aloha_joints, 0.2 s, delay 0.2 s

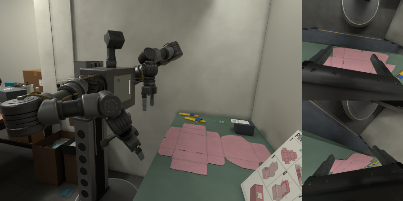R joints 67 81 -62 130 -67 24 87, 357 -323 109, 0 60 -80, -85 42 32, 110. L joints 122 -5 -85 120 -75 28 -140, 314 -35 224, 0 0 -100, 0 100 0, 110. Torso joints 657. Base. Camera 663 -970 493, -33 92 -23, 94 34 3
[2.122, -0.087, -1.481, 2.089, -1.305, 0.489, -2.444, 1.00, 1.165, 1.407, -1.090, 2.272, -1.163, 0.413, 1.517, 1.00, 0.657, 0.000, 0.000, 0.000]

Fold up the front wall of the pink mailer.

[2.118, -0.087, -1.484, 2.092, -1.304, 0.484, -2.443, 1.00, 1.442, 1.249, -1.331, 2.318, -1.177, 0.401, 1.361, 1.00, 0.658, 0.000, 0.000, 0.000]
